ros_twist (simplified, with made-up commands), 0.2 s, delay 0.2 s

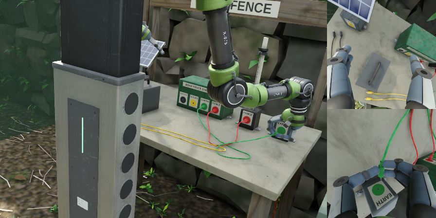R 502 -409 46, 12 53 -84, -3 85 53, 5, tips 0 -12 127, 12 10 129, -12 10 131. L 504 256 280, 58 1 -82, 24 -96 17, 126, tips 0 75 145, 12 -74 147, -12 -74 147. Base. Camera -755 -597 552, 81 47 -35, 53 -84 9

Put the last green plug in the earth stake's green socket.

right_twist: {linear: {x: 0.006, y: -0.004, z: 0.000}, angular: {x: 0.00, y: 0.00, z: 0.00}}
right_gripper: {position: 0.000}
right_thumb: {thumb_x: 0.000, thumb_y: 0.000, thumb_z: 0.000}
right_index: {index_x: 0.000, index_y: 0.000, index_z: 0.000}
right_middle: {middle_x: 0.000, middle_y: 0.000, middle_z: 0.000}
left_twist: {linear: {x: 0.000, y: 0.000, z: 0.000}, angular: {x: 0.00, y: 0.00, z: 0.00}}
left_gripper: {position: 0.126}
left_thumb: {thumb_x: 0.000, thumb_y: 0.000, thumb_z: 0.000}
left_index: {index_x: 0.000, index_y: 0.000, index_z: 0.000}
left_middle: {middle_x: 0.000, middle_y: 0.000, middle_z: 0.000}
cmd_vel: {linear: {x: 0.000, y: 0.000}, angular: {z: 0.00}}
